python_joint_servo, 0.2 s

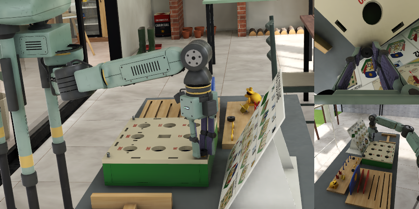R joints 71 100 -82 64 -84 102 -145, 723 -391 103, 0 0 -100, 65 76 0, 25. Torso joints 564. Base. Camera 876 -1640 611, -20 94 -29, 98 18 -7
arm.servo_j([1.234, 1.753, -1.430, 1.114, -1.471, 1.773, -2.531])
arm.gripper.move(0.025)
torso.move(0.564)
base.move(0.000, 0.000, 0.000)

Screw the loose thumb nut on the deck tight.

arm.servo_j([1.232, 1.747, -1.421, 1.111, -1.477, 1.779, -2.042])
arm.gripper.move(0.000)
